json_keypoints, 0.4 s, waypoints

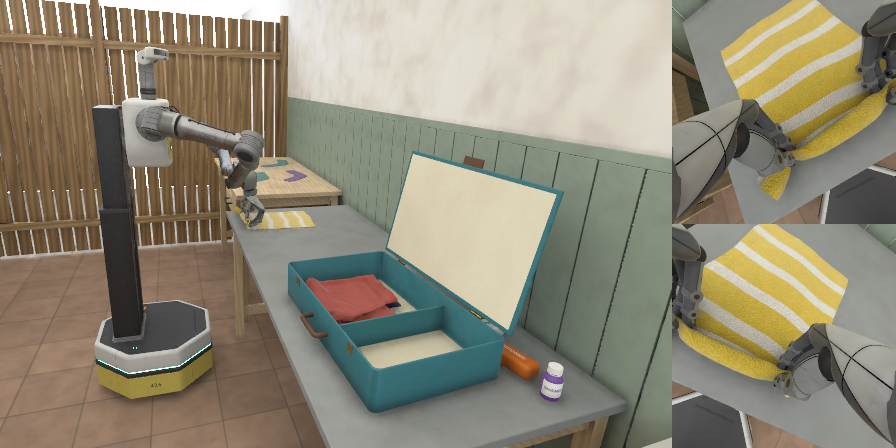R 468 -83 28, -44 10 -89, 90 -2 -44, 4, tips 17 43 133, 24 63 134, 7 64 134, -12 60 132. L 471 90 27, -45 -9 -89, -89 2 45, 0, tips 17 -39 135, 26 -55 136, 4 -55 136, -11 -51 131. Base. Camera 185 -2140 685, 32 90 -30, 95 -32 5
{"right": {"points": [521.0, -95.5, 134.9, 457.2, -83.1, 33.3, 479.0, -83.5, 22.5], "thumb": [17.5, 43.4, 133.2], "index": [24.1, 63.5, 134.0], "middle": [6.7, 64.4, 134.4], "ring": [-11.5, 60.3, 131.7]}, "left": {"points": [525.0, 100.5, 134.0, 462.1, 90.0, 31.9, 480.0, 89.7, 22.9], "thumb": [16.6, -39.2, 134.7], "index": [25.6, -54.6, 135.9], "middle": [3.6, -55.0, 135.6], "ring": [-11.4, -51.3, 131.0]}, "base": [0.0, 0.0, 0.000]}

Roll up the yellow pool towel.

{"right": {"points": [552.2, -102.0, 118.3, 466.9, -83.7, 35.3, 481.8, -85.0, 22.1], "thumb": [23.5, 83.5, 109.3], "index": [21.3, 41.6, 124.0], "middle": [5.9, 51.2, 128.8], "ring": [-11.6, 61.1, 131.7]}, "left": {"points": [558.8, 102.4, 117.3, 472.2, 89.7, 34.5, 487.2, 89.9, 21.3], "thumb": [23.0, -85.9, 108.2], "index": [18.0, -28.0, 121.7], "middle": [5.6, -40.5, 127.4], "ring": [-11.4, -52.2, 130.9]}, "base": [0.0, 0.3, 0.000]}
